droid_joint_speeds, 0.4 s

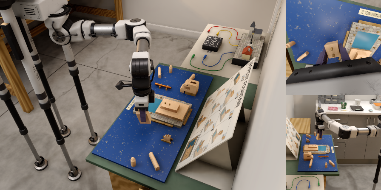R joints -15 93 84 88 88 97 91, 733 -274 86, 0 0 -100, -27 96 0, 36. Torso joints 588. Base. Camera 990 -937 807, -27 70 -66, 95 32 -5

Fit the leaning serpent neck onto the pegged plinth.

[-0.09, 0.06, -0.01, -0.04, -0.05, 0.01, -1.08, 0.68, 0.000, 0.000, 0.000, 0.000]
